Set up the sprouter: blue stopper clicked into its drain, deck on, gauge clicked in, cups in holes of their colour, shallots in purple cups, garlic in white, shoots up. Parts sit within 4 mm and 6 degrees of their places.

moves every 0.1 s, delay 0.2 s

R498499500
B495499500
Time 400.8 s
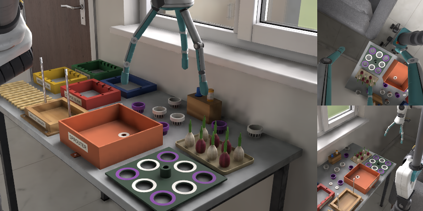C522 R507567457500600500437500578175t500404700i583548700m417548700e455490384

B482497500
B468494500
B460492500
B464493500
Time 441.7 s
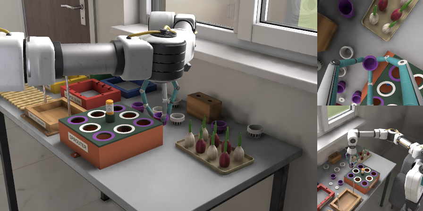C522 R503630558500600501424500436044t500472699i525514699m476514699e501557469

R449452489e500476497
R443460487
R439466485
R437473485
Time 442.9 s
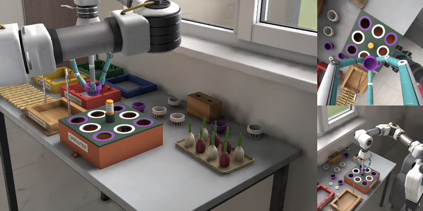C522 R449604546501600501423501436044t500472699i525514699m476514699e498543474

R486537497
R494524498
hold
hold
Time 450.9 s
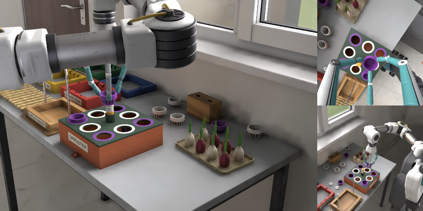C522 R464604526500600501423501436044t500472699i525515699m476514699e505545448

R496532488499499500500
R497519496
R498507499
hold
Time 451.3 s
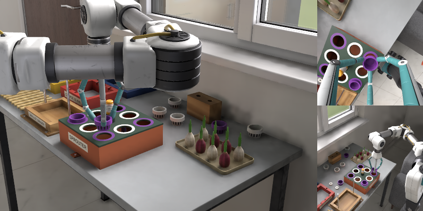C522 R462618516500600500424500435044t500472699i525515699m476514699e506553440

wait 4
R499499501
hold
hold
R499499501
hold
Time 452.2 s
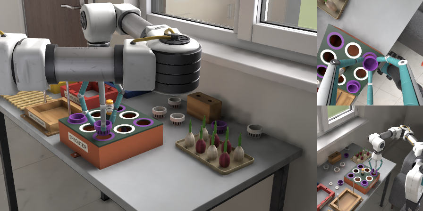C522 R462621516500600500424500435044t500472699i525515699m476514699e506554440

hold
R499507501
R498514502
R498518502
R499516502t500506499i492495498m509495498
R499511501t500502500i497498500m503498500
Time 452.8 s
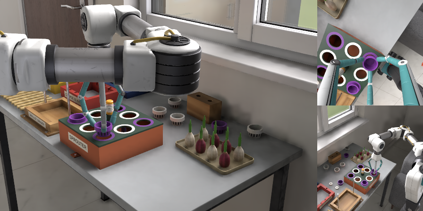C522 R462623516500600500424500435044t500472699i525515699m476514699e506555440

R499506500t500499500i501500500m499500500
Rt500499500i501501500m499501500
R499500500t500498500i502501500m498501500
Rt500498500i502501500m498501500
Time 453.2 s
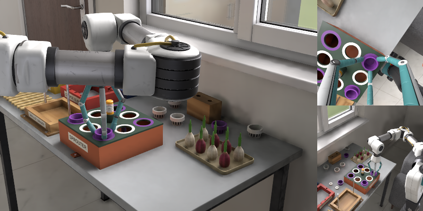C522 R462627516500600500424500435046t500471699i526515699m475515700e506557440

Rt500495500i504502500m495502500
Rm496502500
Rt500497500
R498496501
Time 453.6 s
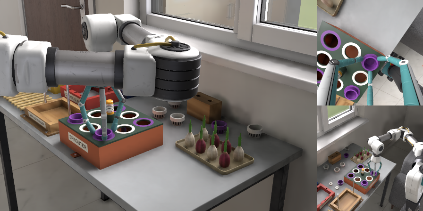C522 R462627516500600500424500435050t500469699i528516699m473516700e506558440

R499485501t500499500e500490498
R500470503
R504456510
R509449520
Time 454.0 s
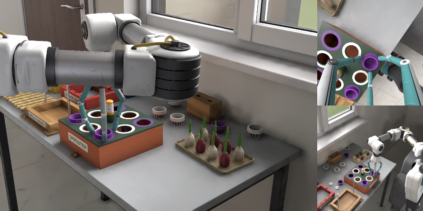C522 R462626517500600500424500435058t500465699i530518699m469517700e506557440

R516454535
R523464548
R527479557
R530492562500501500500
